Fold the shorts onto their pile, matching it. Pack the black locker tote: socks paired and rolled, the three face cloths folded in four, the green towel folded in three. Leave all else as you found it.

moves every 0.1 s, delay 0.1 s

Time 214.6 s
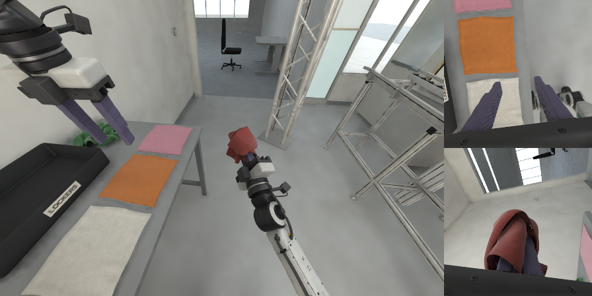C543 R514583354477480595463592511005e563616225 L435560319503599514600499492060e376522272 E506543

B519500500
hold
B501500500
hold
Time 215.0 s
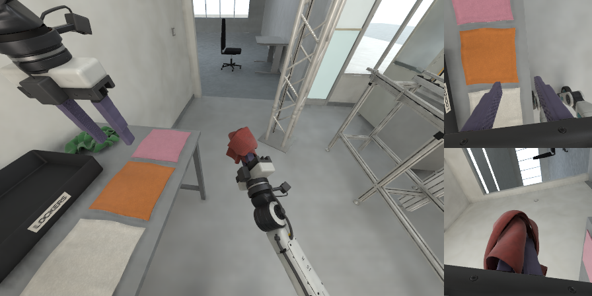C543 R514583354477480595463592511005e562616225 L435560319503599514600499492060e376522272 E506543

B501500500
B503500500
B504500500
B504500500
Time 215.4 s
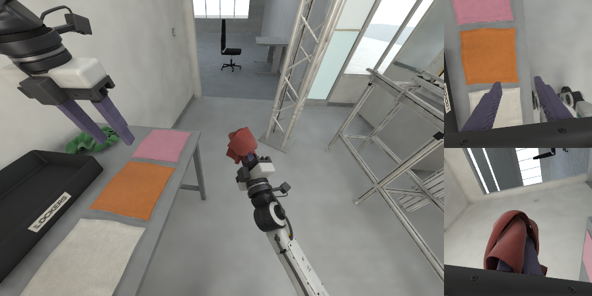C543 R514582354477480595463592511005e563616226 L436560319503599515600499492060e376522272 E506543

B504500500
B505500500
B506500500
B506500500
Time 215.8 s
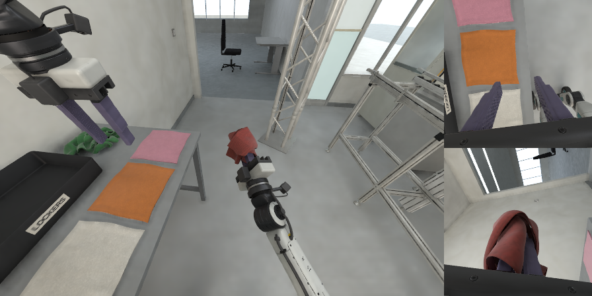C543 R514582354477480595463592511005e563616226 L436559319503599515600499492060e376522272 E506543

B506500500
B506500500
B507500500
B508500500
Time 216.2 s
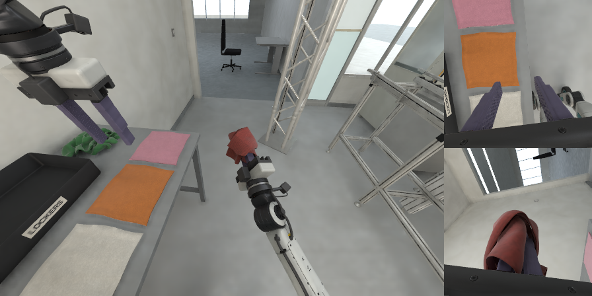C543 R514582354477480595463592511005e563616226 L435560319503599515600499492060e376522272 E506543

B508500500
B508500500
B509500500
B510500500
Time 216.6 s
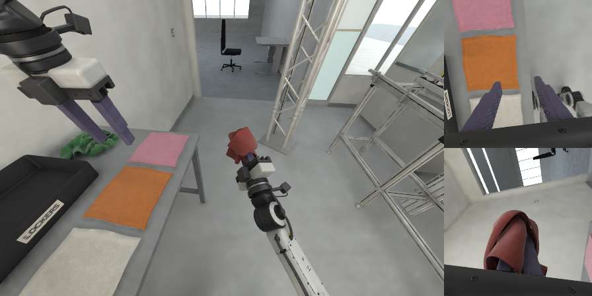C543 R514582354477480595463592511005e563616226 L435560319503599515600499492060e376522272 E506543

B510500500
B509500500
B510500500
B510500500
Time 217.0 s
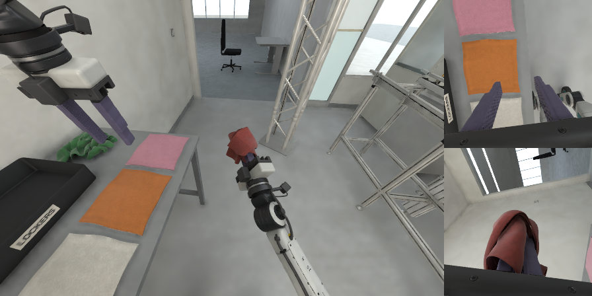C543 R514582354477480595463592511005e563616226 L435560319503599515600499492060e376522272 E506543

B510500500
B510500500
B511500500
B511500500
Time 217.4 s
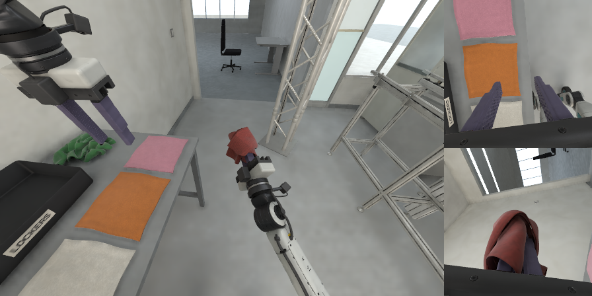C543 R514582354477480595463592511005e563616226 L436559319503599515600499492060e376522273 E506543

B511500500
B511500500
B511500500
B510500500
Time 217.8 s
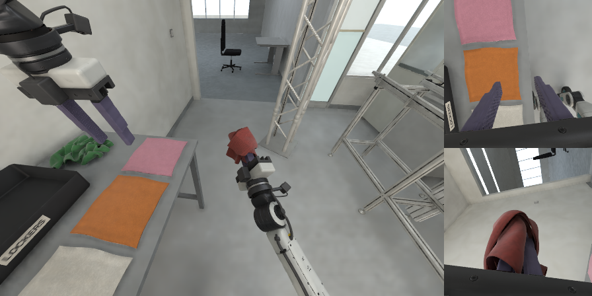C543 R514582354477480595463592511005e563616226 L436560319503599515600499492060e376522273 E506543

B510500500
B510500501
B511500501
B510500500
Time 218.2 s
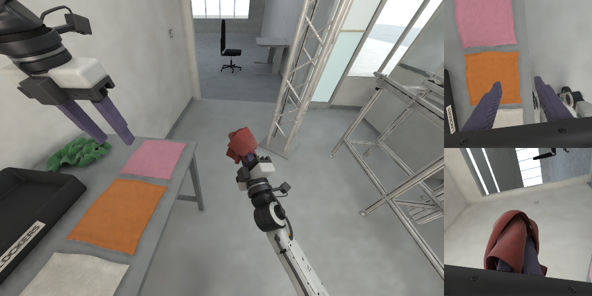C543 R514582354477480595463592511005e562616225 L435560319503599515600499492060e376522272 E506543

B510500499
B509500500
B509500500
B509500500
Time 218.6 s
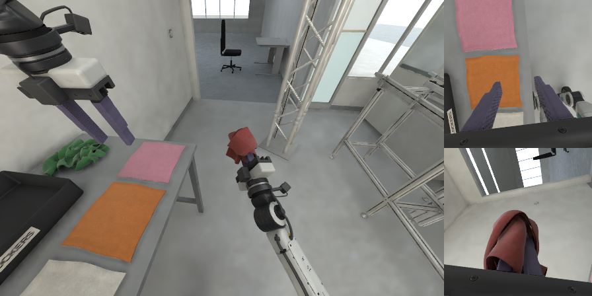C543 R514583354477480595463592511005e563616226 L435560319503599514600499492060e376522272 E506543

B509500500
B508500500
B507500500
B507500500
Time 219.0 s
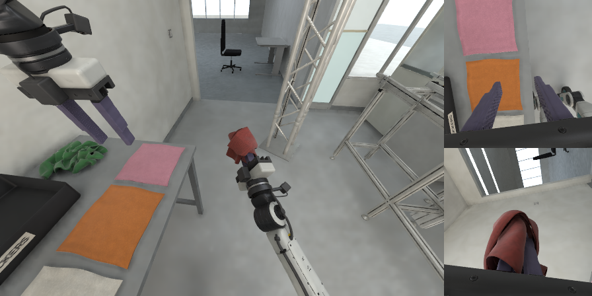C543 R514582354477480595463592511005e563616226 L435560319503599514600499492060e376522272 E506543

B507500500
B506500500
B505500500
B505500500
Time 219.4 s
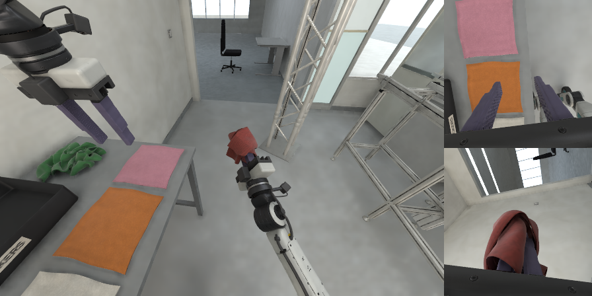C543 R514583354477480595463592511005e563616225 L435560319503599514600499492060e376522272 E506543

B505500500
B504500500
B503500500
B502500500
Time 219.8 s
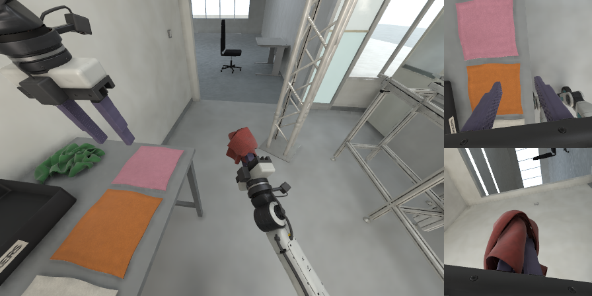C543 R514583354477480595463592511005e562616225 L436560319503599514600499492060e376522272 E506543

B502500500
hold
hold
B502500500
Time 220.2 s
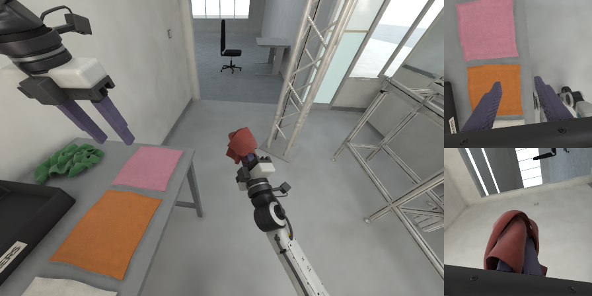C543 R514583354477480595463592511005e562616225 L436560319503599514600499492060e376522272 E506543

B509500500
B515500500
B513500500
B506500502
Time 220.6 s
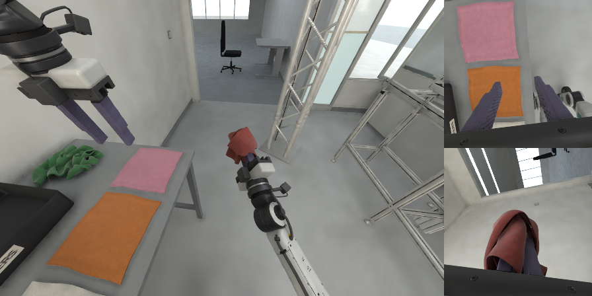C543 R514583354477480595463592510005e563616226 L436560319503599515600499492060e376522272 E506543

B500500507
B498500513
B499500520
B500500526
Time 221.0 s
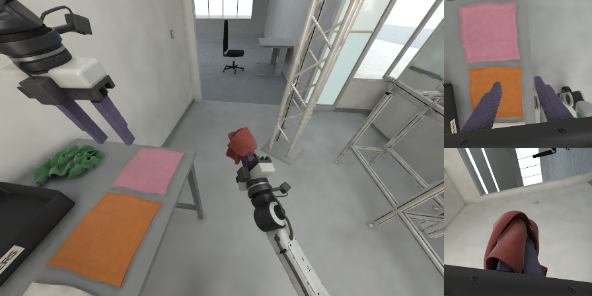C543 R514582354477480595463592511005e562616226 L435559319503599515600499492060e375522271 E506543

B500500533
R499499500 L499500499 B500500539
R499499500500499500500 B500500545
R499500500 B500500550
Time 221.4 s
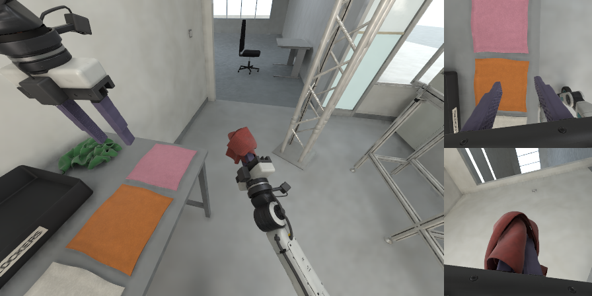C543 R514582354477480595463592511005e562616225 L435560319503599515600499492060e376522272 E506543

B500500555
B501500560
B500500565
B500500569
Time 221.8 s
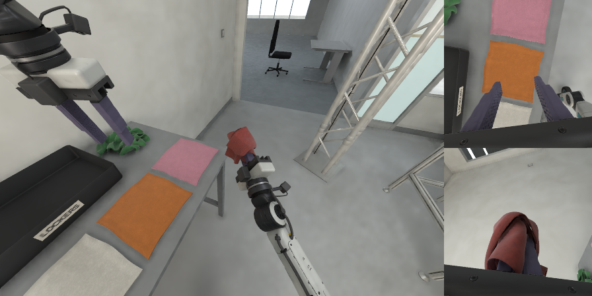C543 R514582354477480595463592510005e563616227 L435560319503599515600498492060e374522268 E506543

L499500499 B500500572
B500500575
R499500500 B500500578
B500500580
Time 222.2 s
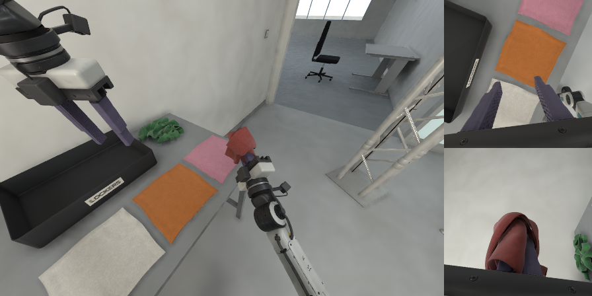C543 R514582354477480595463592510005e563616226 L435560319503599515600498492060e375522271 E506543

B500500582
B500500582
B500500582
B500500582
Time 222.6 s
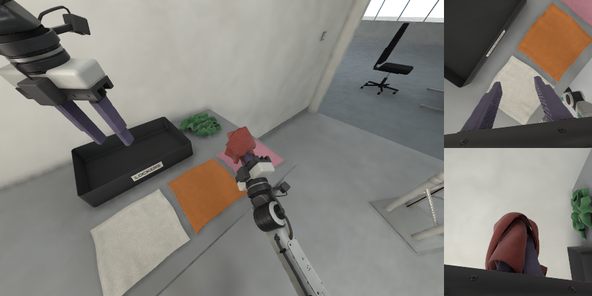C543 R514582354477480595463592511005e563616226 L435560319503599515600498492060e375522271 E506543

B500500582
B500500580
B500500578
B500500576
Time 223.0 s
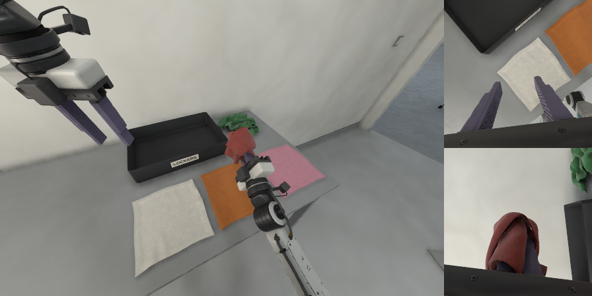C543 R514582354477480595463592511005e562616227 L435560319503599515600498492060e374522268 E506543

B500500573
B500500569
B500500565
B500500561
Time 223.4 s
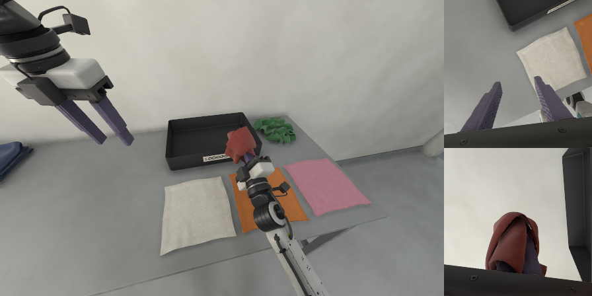C543 R514582354477480595463592511005e562616227 L435560319503599515600498492060e374522268 E506543

R501500500 B500500557
B500500551
L501500500 B500500545
B500500540
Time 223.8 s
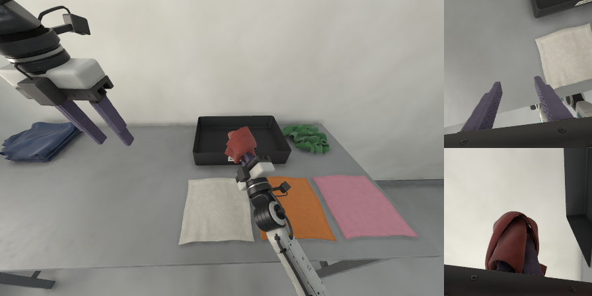C543 R514582354477480595463592511005e563616227 L435560319503599515600498492060e375522269 E506543

B500500534
B500500527
R501501500 B500500521
L501500501 B500500514
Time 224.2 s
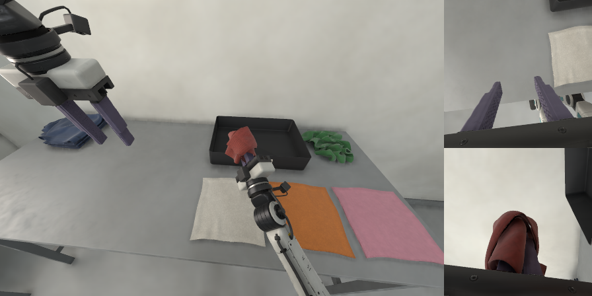C543 R514582354477480595463592511005e563616226 L435560319503599515600498492060e375522271 E506543

R501500500 B500500507
R501500500
hold
hold
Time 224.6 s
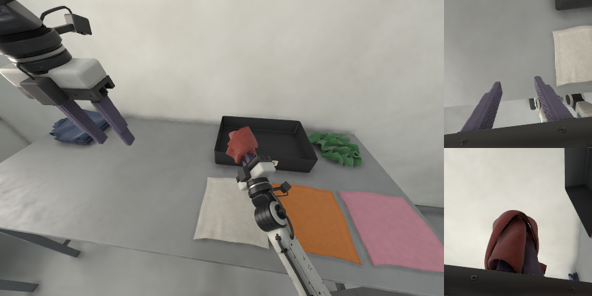C543 R514582354477480595463592510005e563616226 L435560319503599515600498492060e376522272 E506543

hold
B501500501
R500500500 B506500510
B515500526
L499501501 B524501543
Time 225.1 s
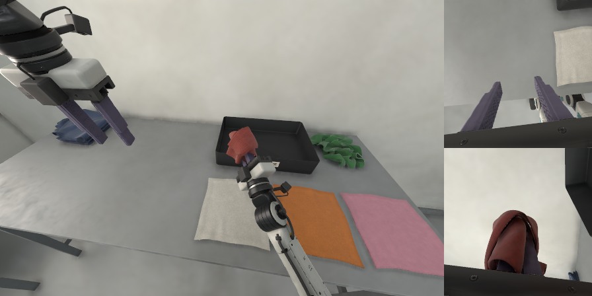C543 R514582354477480595463592511005e563616225 L435559319502599515600499492060e376522273 E506543

R498501502 B531502555
B534502560
L499500500 B533502558
B528501550
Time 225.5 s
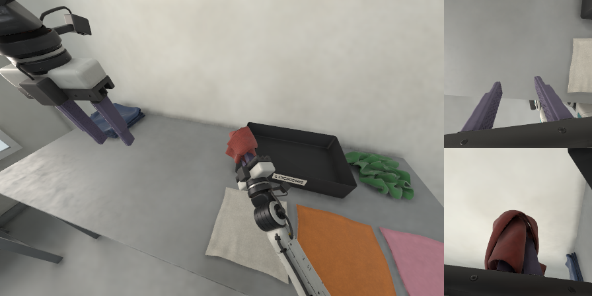C543 R514582354477480595463592511005e563616226 L435560319503599515600498492060e376522271 E506543

B519501536
B509500517
R501499498 L501499499
hold
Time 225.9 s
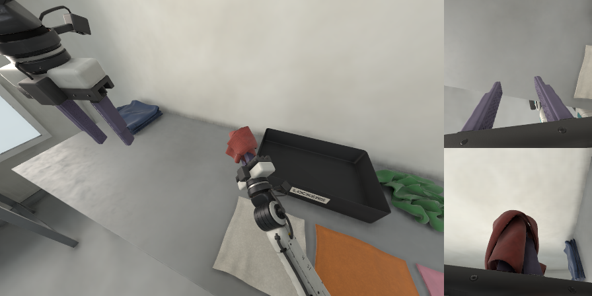C543 R514582354477480595463592511005e563616226 L435560319503599514600498492060e376522271 E506543

hold
hold
hold
R501500500
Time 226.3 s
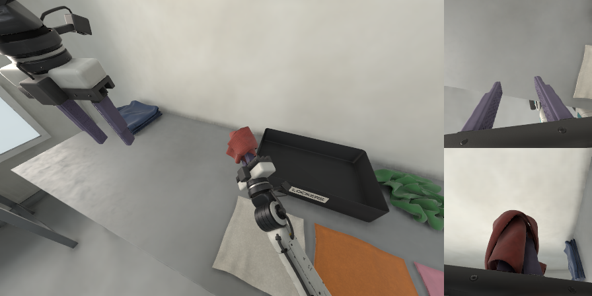C543 R514582354477480595463592511005e563616226 L435560319503599514600498492060e376522272 E506543

hold
hold
R502500501499500500500
R504501502e503500502
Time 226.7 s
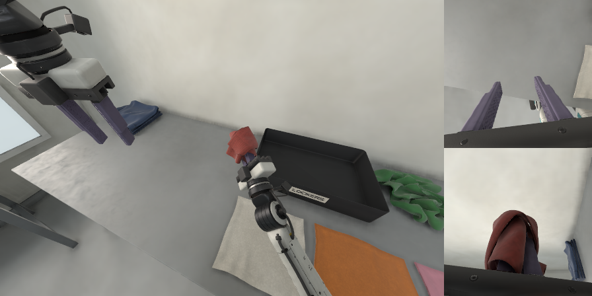C543 R515582354477480595463593510005e564616226 L435560319503599515600498492060e376522272 E506543

R506502504498501499500e504499503
R509503506496502499500e509498507
R512503508495502499500e514498510
R515504509494502498500e514498511
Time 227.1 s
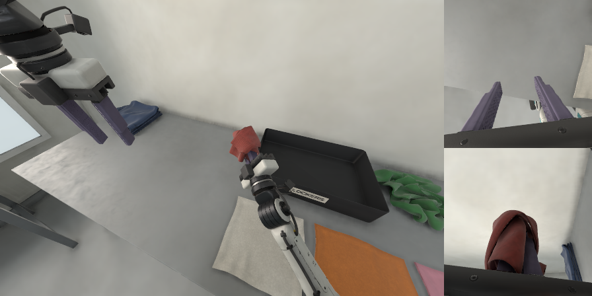C543 R519583357479485597465593506005e568615229 L435560319503599515600499492060e376522272 E506543

R518505511494503498500e514497511
R520505513493503498500e513496512
R522506514492504498500e511496512
R523507514492504497500e510496513
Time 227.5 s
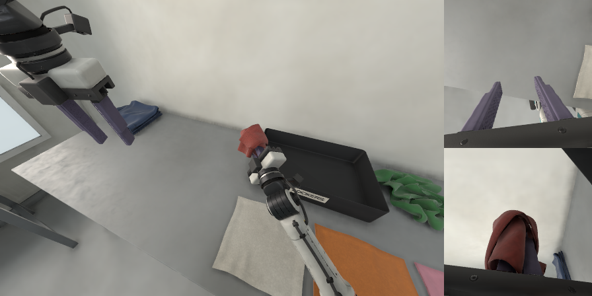C543 R527586362483496598468595498005e573614234 L435560319503599515600499492060e376522272 E506543

R525508516492505497500e512494516
R526508517491505497500e516492519
R527508517490505497500e516491520
R527509517490505497500e514490520
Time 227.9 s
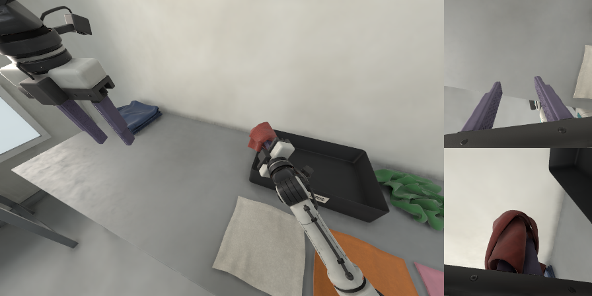C543 R537589369489508599472595490005e577612240 L435560319503599515600499492060e376522272 E506543

R527509518491506497500e511490519
R528510518491506497500
R527511518491506497500
R527511518491506496500
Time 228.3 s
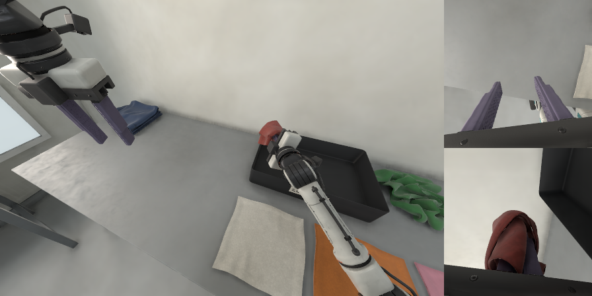C543 R550593377499521598475594479005e582607248 L435560319503599515600499492060e376522272 E506543

R526511518491505496500
R525511517491505497500e505488519
R523511516492505497500e503488518
R522511516493505497500e501489517
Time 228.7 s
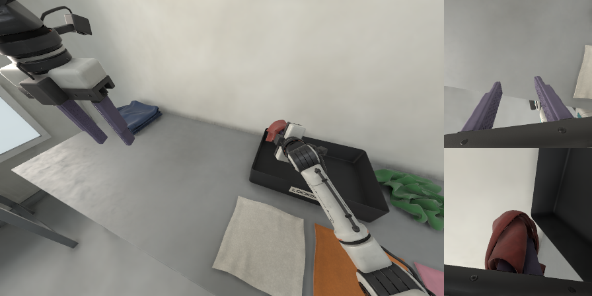C543 R561598385508534594478592469005e584603257 L435560319503599515600499492060e376522272 E506543

R520512515493505497500e499490516
R518512514493504498500e498490515
R515512513494504498500e497491514
R513512512495503498500
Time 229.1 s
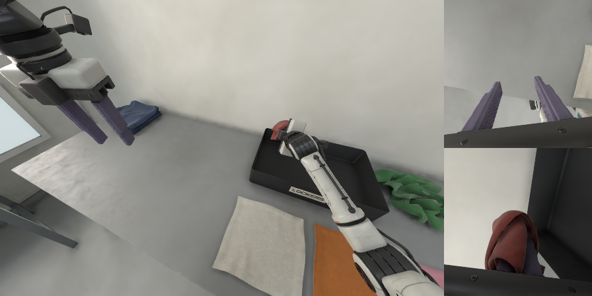C543 R570604392517543588479589460005e583597265 L435560319503599515600499492060e376522272 E506543

R509512510495502499500
R507511508496502499500
R504507505
R501502501499500500500
